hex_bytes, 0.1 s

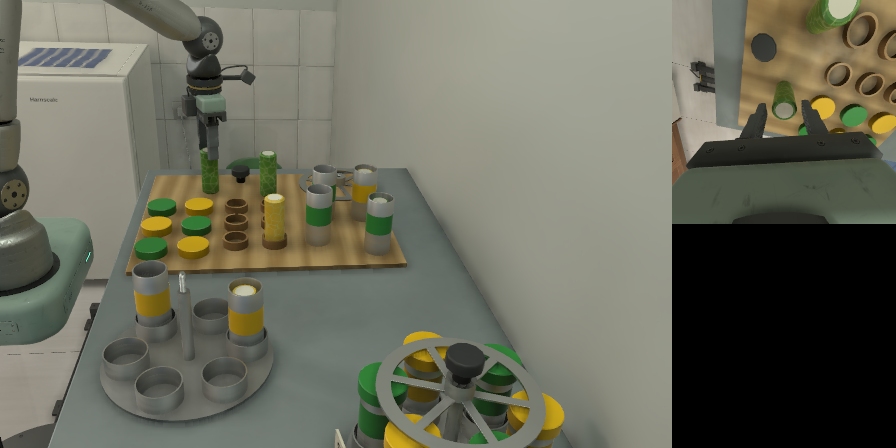R -241 458 1174, 0 100 0, 47 0 -88, 50. Base. Camera 1414, 2 47 88, 100 -5 0

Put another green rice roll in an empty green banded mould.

8008008008008008008C9800800800
